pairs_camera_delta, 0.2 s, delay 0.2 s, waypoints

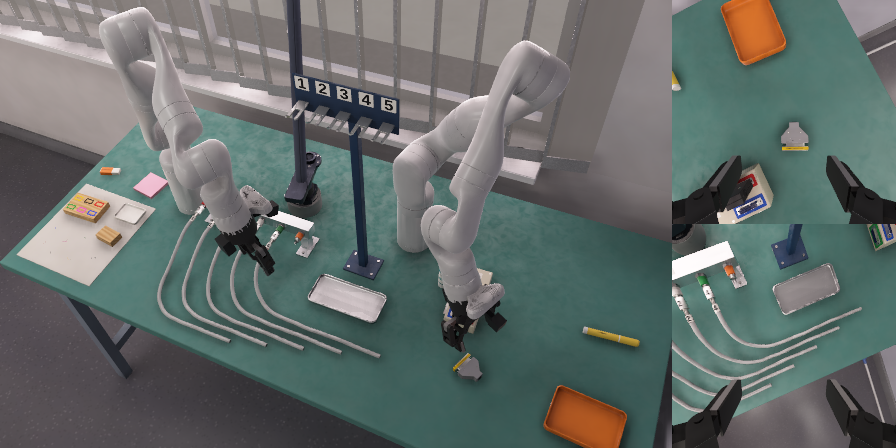R -176 78 1392, 23 61 76, 65 48 -59, 85. L 300 235 1349, 30 73 61, -76 57 -31, 85. Camera 2147, -7 -64 -76

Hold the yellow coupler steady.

R: grip=+1 | L: position x=-6 y=+3 z=-5 rotation rx=-2.8 ry=-1.8 rz=-0.2
